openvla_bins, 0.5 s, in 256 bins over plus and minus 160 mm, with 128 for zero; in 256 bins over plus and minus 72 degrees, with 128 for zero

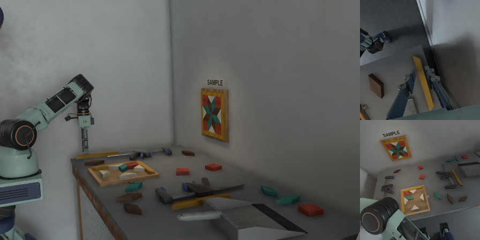R -502 153 1996, 2 99 15, -35 -13 93, 32. Base. Camera 472, -3 -99 -14

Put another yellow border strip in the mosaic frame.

131 140 130 128 127 128 17 128 128 128
